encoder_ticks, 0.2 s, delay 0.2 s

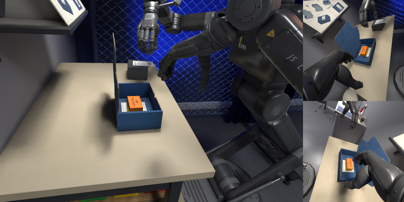R joints 74 46 -52 108 97 -76 -6, 438 -110 1027, -9 12 -99, 41 91 8, 75, tips 15 1 124, 21 92 125, 4 91 125, -12 90 121, -27 93 108. L joints 56 58 -26 118 91 -85 6, 416 214 1039, -6 -14 -99, -69 72 -6, 82, tips 15 3 124, 21 -95 125, 4 -94 125, -13 -94 122, -28 -98 106. Torso joints 269. Base. Camera 601 644 1234, -20 -84 -50, -98 18 8
2886,2575,1457,3277,3147,1181,1976,75,15,1,124,21,92,125,4,91,125,-12,90,121,-27,93,108,2681,2703,1753,3389,3078,1084,2112,82,15,3,124,21,-95,125,4,-94,125,-13,-94,122,-28,-98,106,269,0,0,2048

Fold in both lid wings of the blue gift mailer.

2868,2588,1474,3214,3126,1233,2087,39,15,21,124,21,71,125,4,71,125,-12,72,121,-27,79,109,2689,2657,1736,3323,3016,1124,2236,50,15,-13,124,21,-74,125,4,-74,125,-13,-74,121,-28,-85,109,269,0,0,2048
